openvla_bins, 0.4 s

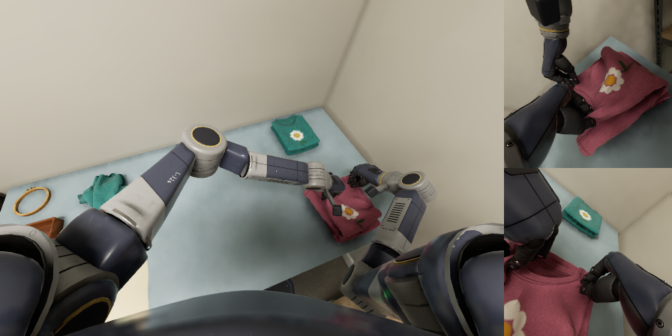R 399 61 738, -4 49 87, -27 -85 46, 0, tips 16 40 125, 21 51 126, 7 50 126, -13 49 122, -28 50 110. L 279 109 698, 0 53 85, -94 30 -18, 0, tips 15 -38 126, 21 -55 127, 2 -52 127, -13 -49 122, -29 -51 110. Base. Head 0 58. Camera 729, 0 -53 -85

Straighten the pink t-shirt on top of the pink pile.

127 125 129 128 128 128 102 126 94 134 129 153 131 127 149 130 129 142 127 129 143 128 124 129 127 128 128 128 113 126 163 135 129 103 131 128 106 129 129 113 127 128 114 127 128 128 128 128 128
